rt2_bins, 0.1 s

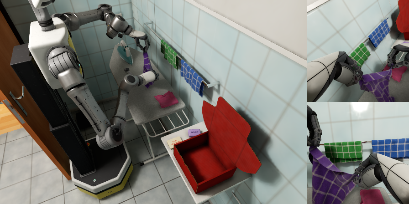R 543 -106 220, 43 59 -68, 90 -26 34, 0, tips 18 48 132, 26 61 135, 6 59 134, -11 55 131. L 551 37 343, 16 -7 -99, -91 38 -17, 0, tips 19 -51 132, 26 -61 136, 6 -56 133, -11 -55 131. Base. Camera 183 -1079 999, 24 67 -70, 92 -39 -6

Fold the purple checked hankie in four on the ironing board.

0 127 128 132 118 129 136 255 128 128 128 128 128 128 128 128 128 128 128 128 127 132 126 128 128 122 255 128 128 128 128 128 128 128 128 128 128 128 128 128 128 128
